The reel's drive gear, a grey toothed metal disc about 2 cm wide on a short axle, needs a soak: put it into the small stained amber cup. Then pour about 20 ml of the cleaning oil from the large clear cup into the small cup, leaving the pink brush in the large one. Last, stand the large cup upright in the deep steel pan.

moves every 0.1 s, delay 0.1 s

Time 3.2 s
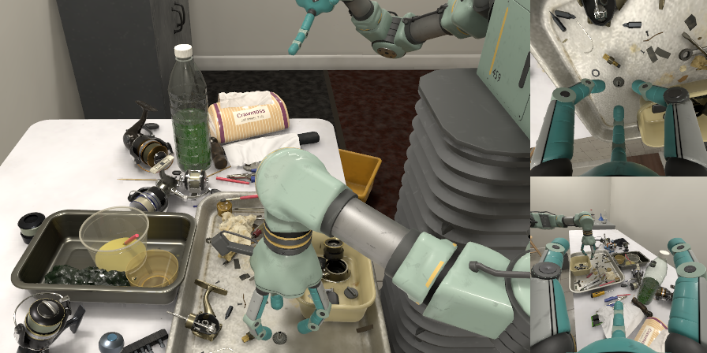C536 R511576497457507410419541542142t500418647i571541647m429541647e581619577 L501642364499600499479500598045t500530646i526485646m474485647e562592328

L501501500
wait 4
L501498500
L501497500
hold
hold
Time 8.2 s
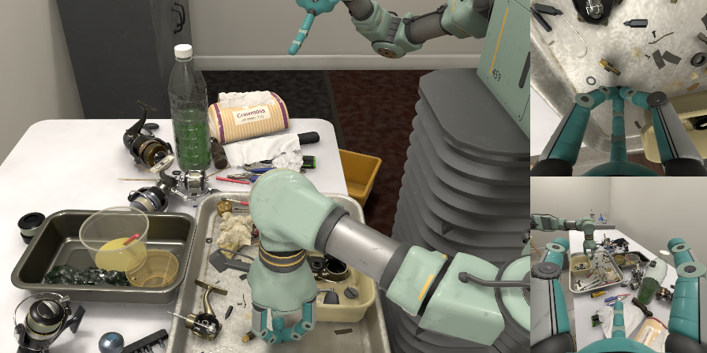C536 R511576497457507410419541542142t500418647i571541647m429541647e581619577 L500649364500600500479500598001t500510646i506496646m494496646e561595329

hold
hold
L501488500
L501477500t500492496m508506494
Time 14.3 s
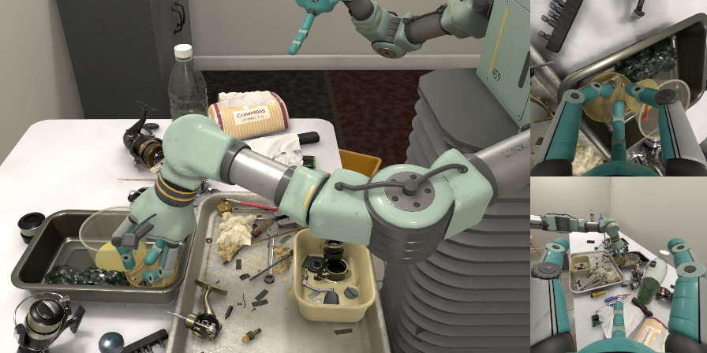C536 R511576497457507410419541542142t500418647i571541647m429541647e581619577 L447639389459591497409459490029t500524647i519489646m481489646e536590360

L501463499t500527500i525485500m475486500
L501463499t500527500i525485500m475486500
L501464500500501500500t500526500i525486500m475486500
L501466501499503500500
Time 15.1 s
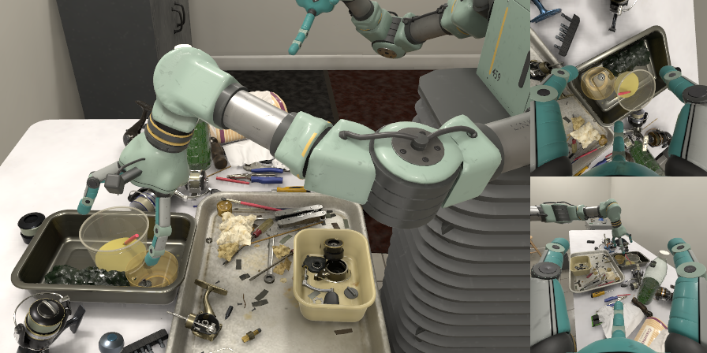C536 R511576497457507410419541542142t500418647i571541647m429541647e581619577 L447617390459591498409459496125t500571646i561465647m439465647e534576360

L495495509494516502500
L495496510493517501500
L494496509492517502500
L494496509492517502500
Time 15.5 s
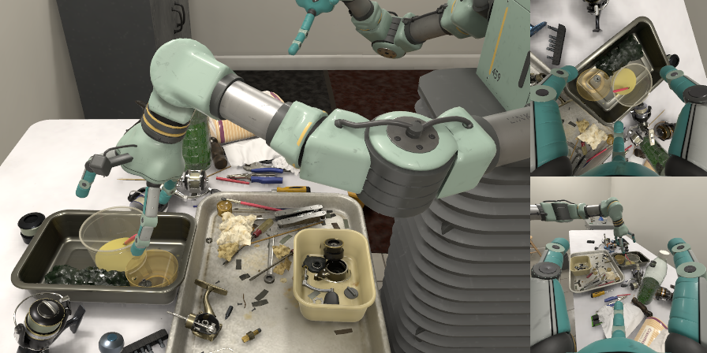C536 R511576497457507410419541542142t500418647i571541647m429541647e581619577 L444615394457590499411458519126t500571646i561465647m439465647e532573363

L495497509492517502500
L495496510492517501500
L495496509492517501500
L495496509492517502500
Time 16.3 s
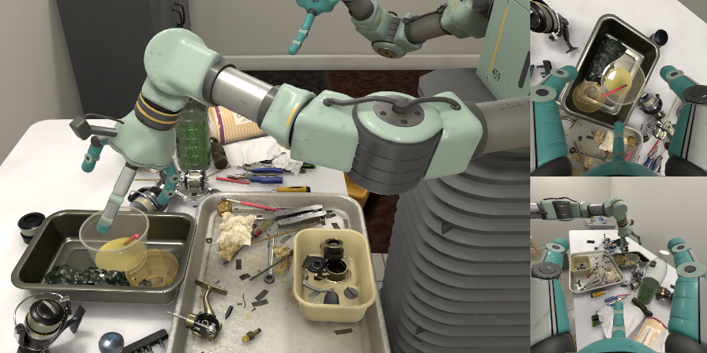C536 R511576497457507410419541542142t500418647i571541647m429541647e581619577 L440614401453588500430463561126t500571646i561465647m439465647e530571369

L496502508492516502500
L497507507493515502500
L498511505494513501500
L498514504495511501500
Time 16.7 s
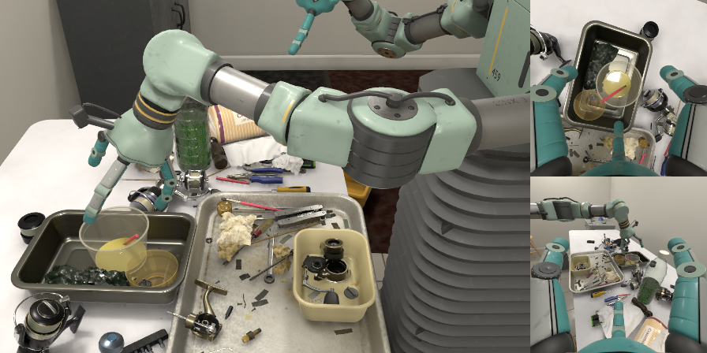C536 R511576498457507410419541542142t500418647i571541647m429541647e581619577 L438615403451587501442467574126t500571646i561465647m439465647e530571371

L499514503495510501500
L499514502496509501500
L500514502496508501500
L500513502497507501500
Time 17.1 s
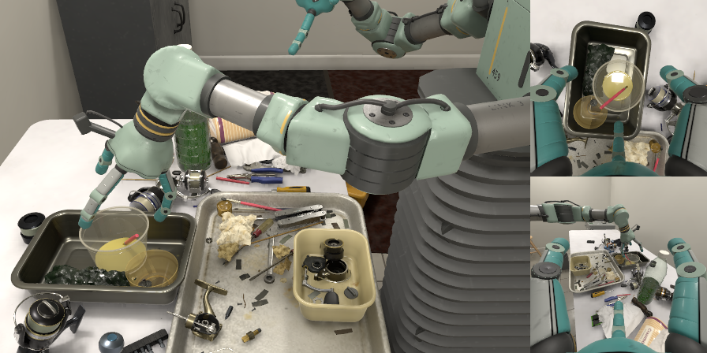C536 R511576498457507410419541542142t500418647i571541647m429541647e581619577 L437620404451587502451471583126t500571646i561465647m439465647e529574372

L501511502497506501500
hold
hold
hold
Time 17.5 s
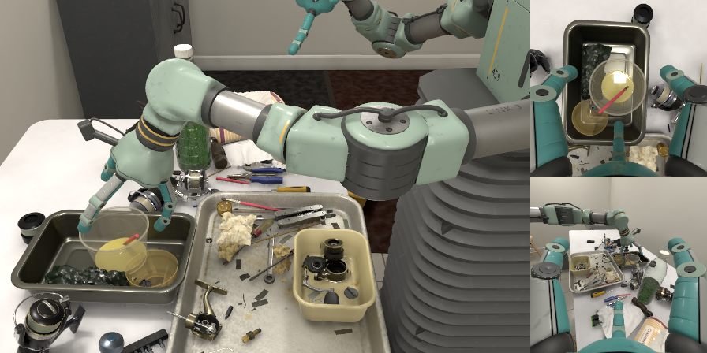C536 R511576497457507410419541542142t500418647i571541647m429541647e581619577 L437624405450587502457474586126t500571646i561465647m439465647e529576372

L499509499
L497520499
L495530499
L495531499
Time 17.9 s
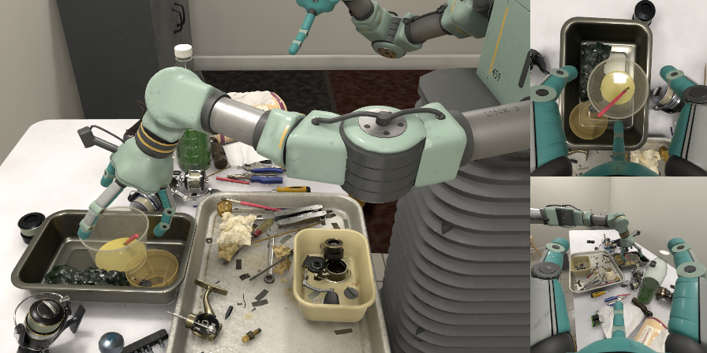C536 R511576497457507410419541542142t500418647i571541647m429541647e581619577 L436629405450587502457474586126t500571646i561465647m439465647e529578373

L495528499
L497524500
L499515499
hold
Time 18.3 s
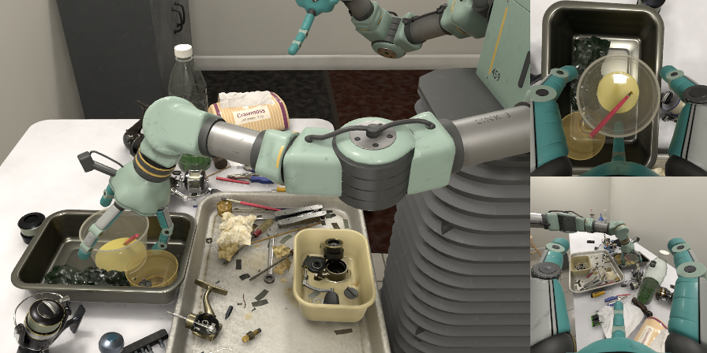C536 R511576498457507410419541542142t500418647i571541647m429541647e581619577 L434639405450587502457474586126t500571646i561465647m439465647e529585377

L501500500
hold
Lt500488500i493504500m507504500
Lt500484500i489506500m511506500
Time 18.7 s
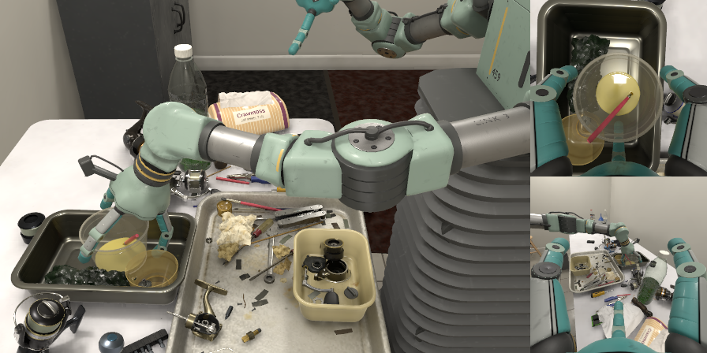C536 R511576497457507410419541542142t500418647i571541647m429541647e581619577 L433640405450587502457474586125t500571646i561465647m439465647e528585377

Lt500487500i489506500m511506500
L502498499i490506500m511506500
Lt500507501i498501501m502501501
Lt500503501i494504501m506504501
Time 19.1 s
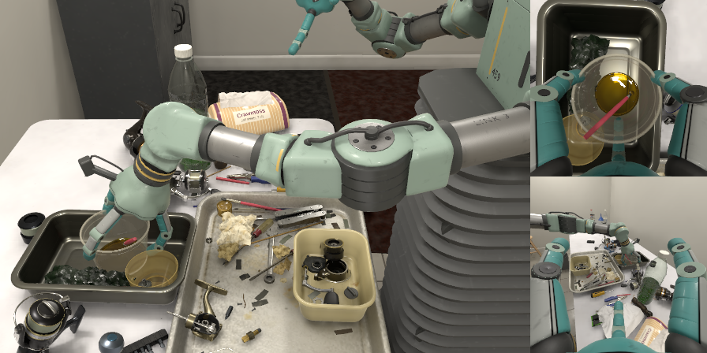C536 R511576498457507410419541542142t500418647i571541647m429541647e581619577 L433640405450587502457474586103t500559646i552470646m448470646e528585377

Lt500497501i490506501m510505501
Li488506500m512506500
Lt500490500i485507499m515507499
Lm515507499
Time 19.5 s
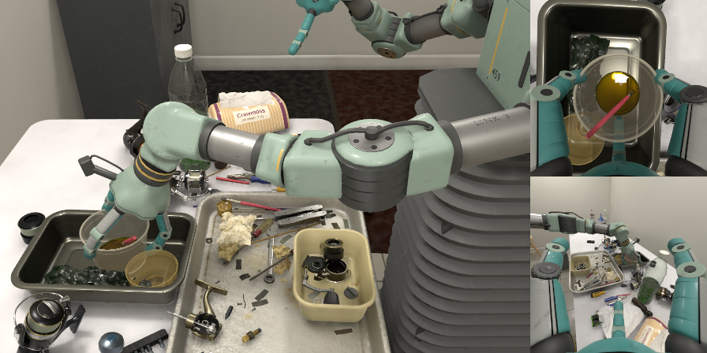C536 R511576498457507410419541542142t500418647i571541647m429541647e581619577 L433640405450587502457474586102t500561647i550472647m449472647e528585377

hold
Li487507500
hold
Lt500493500
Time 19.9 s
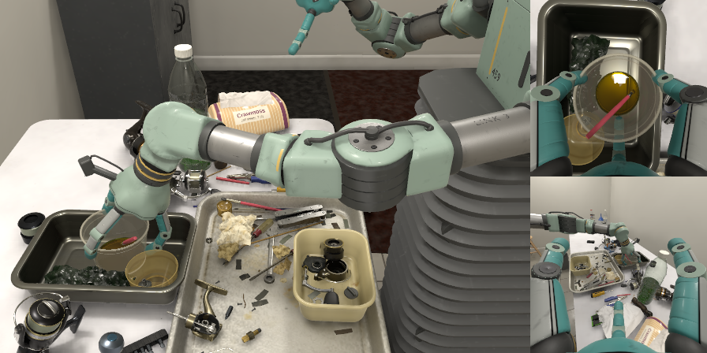C536 R511576498457507410419541542142t500418647i571541647m429541647e581619577 L433640405450587502457474586101t500560647i549472647m449472647e528585377

L502492499
L502481499
L502469499501499500500
L502461499501498501500
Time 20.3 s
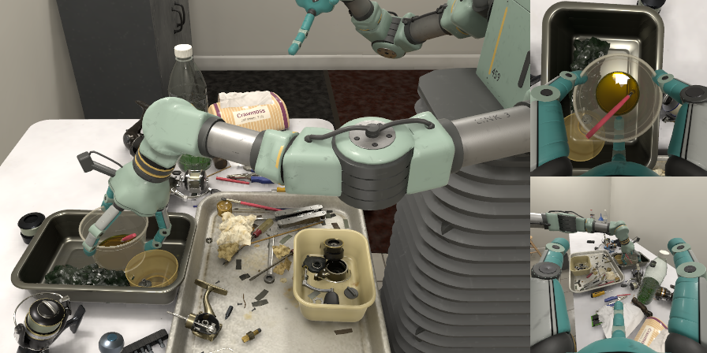C536 R511576497457507410419541542142t500418647i571541647m429541647e581619577 L433637405450587502457474586101t500560647i549472647m449472647e528584377

L502463497503494501500e499487500
L503470496504489502500e500490498
L504480494507485503500e501497494
L504485494507483504500
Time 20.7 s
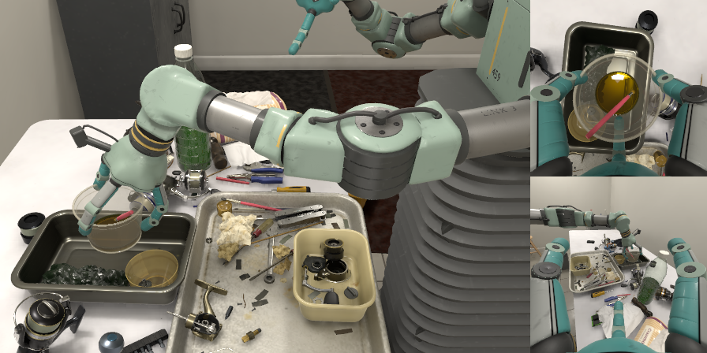C536 R511576498457507410419541542142t500418647i571541647m429541647e581619577 L434625404449586501450470581101t500560647i549472647m450472647e528578375

L503487493508483505500
L503488494508483505500
L503490493508483505500
L504492494507483506500
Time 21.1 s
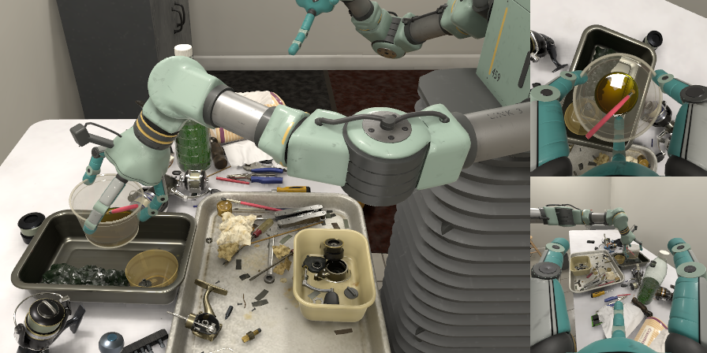C536 R511576497457507410419541542142t500418647i571541647m429541647e581619577 L434621402444583497436458564101t500560647i549472647m450472647e530577370

L503493493507483506500e502499494
L503495493506482506500e502496496
L503495493506482506500e501492497
L503496494506483507500e501494497
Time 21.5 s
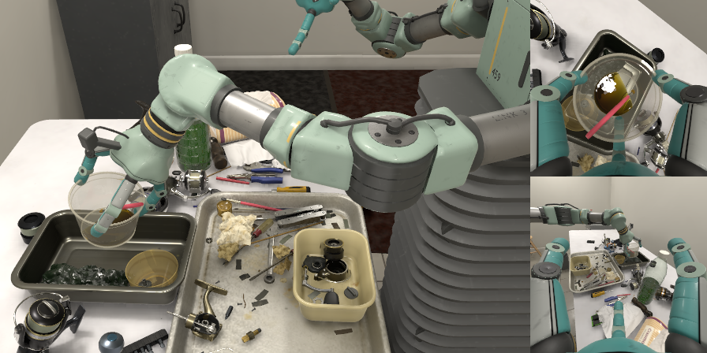C536 R511576497457507410419541542142t500418647i571541647m429541647e581619577 L435619400439579491427449546101t500560647i549472647m450472647e531576367

L503498493506483508500e500493497
L503497493505483508500e500492500
L503497493505482508500e498492502
L503497494504483507500e498493506
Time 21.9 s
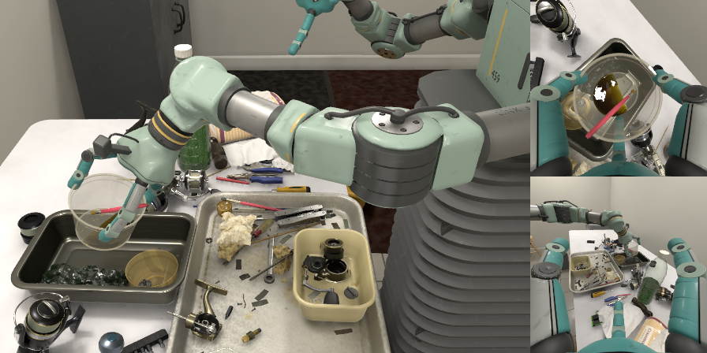C536 R511576497457507410419541542142t500418647i571541647m429541647e580619577 L435619397435574484425441529100t500560647i549472647m450472647e531574366

L502498493504483508500e497493507
L503499493503483508500e497491509
L503498493503482509500e497491510
L503498493503482509500e496490513
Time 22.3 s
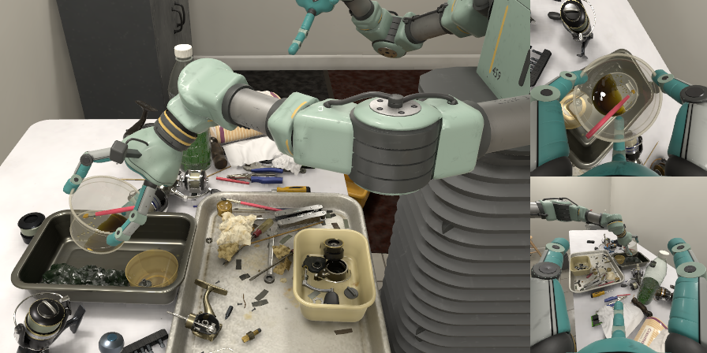C536 R511576497457507410419541542142t500418647i571541647m429541647e581619577 L435618395433569473427433511100t500560647i549472647m450472647e531571367

L502498492502482509500e496491515
L502497492502483509500e495490517
L503499492501483509500e495492519
L502498492501483509500m515505499e494493522
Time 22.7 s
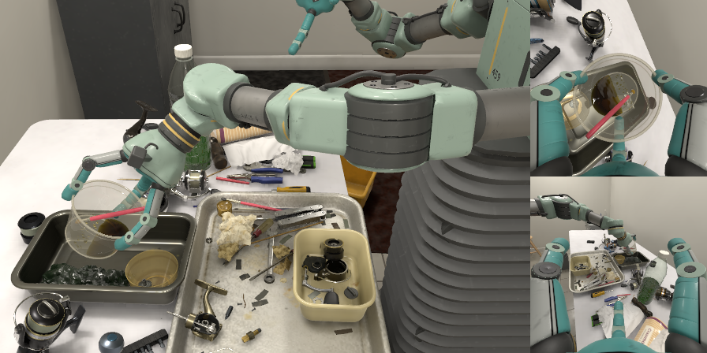C536 R511576497457507410419541542142t500418647i571541647m429541647e581619577 L436618392433562459435424492100t500560647i549472647m450472647e529566372

L502499492500482509500e494494526
L502499492500482509500e495497526
L503500491499482509500e494499529
L503500491499483509500e494502529
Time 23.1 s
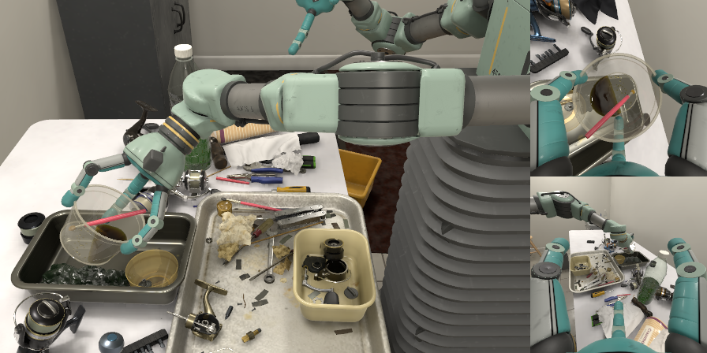C536 R511576498457507410419541542142t500418647i571541647m429541647e581619577 L436618389437554445447418479100t500560647i550472647m450471647e528564380

L503499491498483509500e493509530
L503499491498482508500e495513531
L503500491497483508500
L503500492497484508500
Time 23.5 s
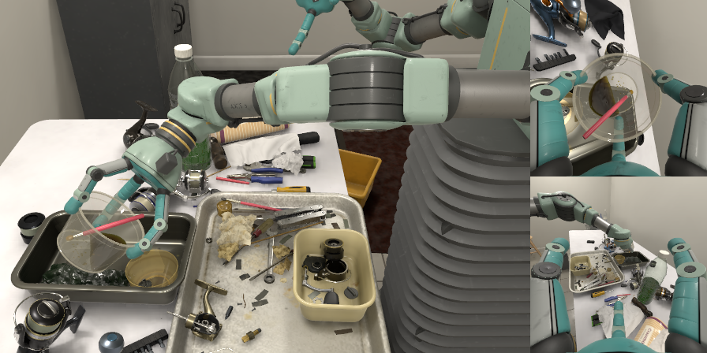C536 R511576498457507410419541542142t500418647i571541647m429541647e581619577 L437618386443548433459413472100t500560647i550472647m450471647e526565387

L503500493497486508500
L502499494498489506500
L502499495498493504500m514507499
L502499497499496502500
